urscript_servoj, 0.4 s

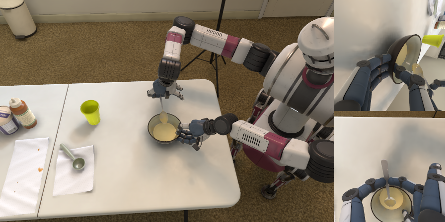R joints 148 74 80 109 90 114 70, 552 -471 135, -13 -28 -95, -80 59 -6, 3, tips 0 -16 129, 23 93 137, 0 4 130, -23 90 138. L joints 133 -10 75 83 75 34 37, 606 -311 56, 24 -66 -71, 24 -67 70, 2, tips 0 12 145, 23 -5 145, 0 -8 146, -23 -6 146. Torso joints 29. Camera 1088 11 967, -47 -39 -79, -66 75 2
servoj([2.5754, 1.2896, 1.3878, 1.9049, 1.5757, 1.9951, 1.2185]) # right
rq_move(249) # right
set_thumb([0.000, -0.016, 0.129]) # right
set_index([0.023, 0.093, 0.137]) # right
set_middle([0.000, 0.004, 0.130]) # right
set_ring([-0.023, 0.090, 0.138]) # right
servoj([2.3265, -0.1815, 1.3022, 1.4493, 1.3005, 0.6011, 0.6457]) # left
rq_move(251) # left
set_thumb([0.000, 0.012, 0.145]) # left
set_index([0.023, -0.005, 0.145]) # left
set_middle([0.000, -0.008, 0.146]) # left
set_ring([-0.023, -0.006, 0.146]) # left
set_torso([0.029])

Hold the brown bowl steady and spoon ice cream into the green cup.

servoj([2.6533, 1.0925, 1.1313, 1.8469, 1.5762, 2.0120, 1.3035]) # right
rq_move(255) # right
set_thumb([0.000, -0.013, 0.127]) # right
set_index([0.023, 0.094, 0.136]) # right
set_middle([0.000, 0.000, 0.127]) # right
set_ring([-0.023, 0.090, 0.139]) # right
servoj([2.3260, -0.1790, 1.3021, 1.4530, 1.2925, 0.5973, 0.6521]) # left
rq_move(255) # left
set_thumb([0.000, -0.002, 0.139]) # left
set_index([0.023, 0.001, 0.143]) # left
set_middle([0.000, 0.004, 0.140]) # left
set_ring([-0.023, 0.000, 0.144]) # left
